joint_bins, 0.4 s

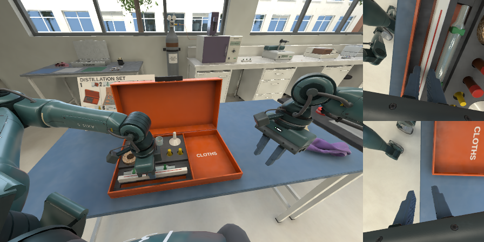R joints 92 38 -80 104 -79 97 115, 422 -123 165, -9 9 -99, 73 68 0, 30. L joints 99 64 -106 139 -94 79 13, 308 209 68, 3 -5 -100, 88 48 0, 13. Torso joints 377. Base. Head 20 36. Camera 112 30 471, 76 28 -59, 34 -94 0

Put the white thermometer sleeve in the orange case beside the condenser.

128 128 128 128 128 128 128 69 125 129 126 128 124 126 128 21 128 128 128 128 128 128
